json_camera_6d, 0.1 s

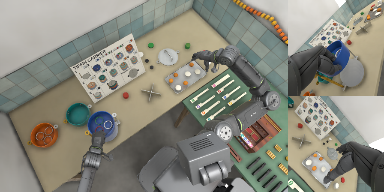R 302 -169 1049, 0 38 93, -71 -65 26, 81, tips 13 -10 103, 18 89 104, 3 90 105, -11 90 102, -24 88 86. L -219 221 1060, 1 13 99, 1 99 -13, 0, tips 15 -32 104, 18 -42 105, 4 -41 103, -11 -40 103, -23 -47 92. Base. Camera 2026, 0 -37 -93
{"right": {"position": [0.302, -0.169, 1.049], "rotation": [-0.703, 0.659, -0.267, -0.711, -0.651, 0.265], "gripper": 0.081, "thumb": [0.013, -0.010, 0.103], "index": [0.018, 0.089, 0.104], "middle": [0.003, 0.090, 0.105], "ring": [-0.011, 0.090, 0.102], "little": [-0.024, 0.088, 0.086]}, "left": {"position": [-0.219, 0.221, 1.060], "rotation": [1.000, -0.012, -0.007, 0.011, 0.992, -0.128], "gripper": 0.000, "thumb": [0.015, -0.032, 0.104], "index": [0.018, -0.042, 0.105], "middle": [0.004, -0.041, 0.103], "ring": [-0.011, -0.040, 0.103], "little": [-0.023, -0.047, 0.092]}, "base": [0.000, 0.000, 0.000]}

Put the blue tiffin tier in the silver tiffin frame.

{"right": {"position": [0.303, -0.169, 1.050], "rotation": [-0.703, 0.659, -0.266, -0.711, -0.652, 0.264], "gripper": 0.081, "thumb": [0.013, -0.010, 0.103], "index": [0.018, 0.089, 0.104], "middle": [0.003, 0.090, 0.105], "ring": [-0.011, 0.090, 0.102], "little": [-0.024, 0.088, 0.086]}, "left": {"position": [-0.218, 0.224, 1.066], "rotation": [1.000, -0.012, -0.006, 0.011, 0.992, -0.124], "gripper": 0.000, "thumb": [0.015, -0.057, 0.091], "index": [0.016, -0.024, 0.097], "middle": [0.004, -0.039, 0.102], "ring": [-0.009, -0.034, 0.100], "little": [-0.023, -0.047, 0.092]}, "base": [0.000, 0.000, 0.000]}
